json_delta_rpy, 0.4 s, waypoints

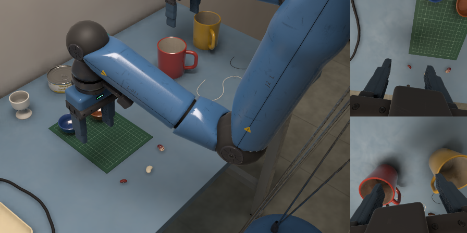R 606 -158 944, 0 0 -100, 0 -100 0, 94. L 451 321 943, 4 1 -100, -5 -100 -2, 61. Camera -90 715 1614, 45 -56 -70, -76 -65 3

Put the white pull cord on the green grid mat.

{"right": {"position": {"x": 2.4, "y": -61.3, "z": -0.6}}, "left": {"position": {"x": -10.9, "y": -96.2, "z": -1.1}, "rotation": {"roll": -0.3, "pitch": -0.9, "yaw": -10.3}, "grip": 0.26}}
